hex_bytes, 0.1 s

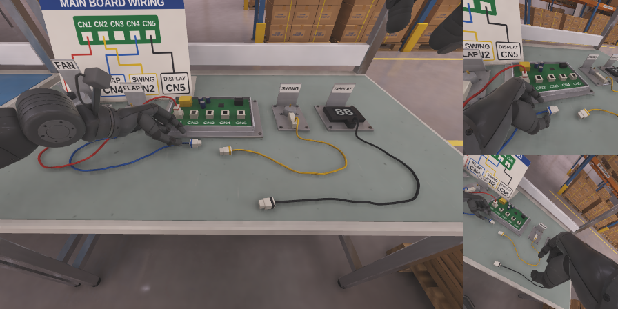R 128 22 149, 0 100 0, 0 0 100, 17, tips 15 24 125, 15 69 126, 6 44 75, -10 40 66, -21 39 60. L -130 288 342, 72 70 1, 1 0 -100, 17, tips 15 -24 124, 16 -69 125, 7 -44 74, -10 -40 66, -21 -39 59. Base. Head 0 25. Camera 324, 0 72 69, 100 0 0

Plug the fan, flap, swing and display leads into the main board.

800800800800800800D298008008008008008008008008008008008008008008007FC7F6853800800800E598087A47ED80D8567E7800800800800800800800800800800800800800800
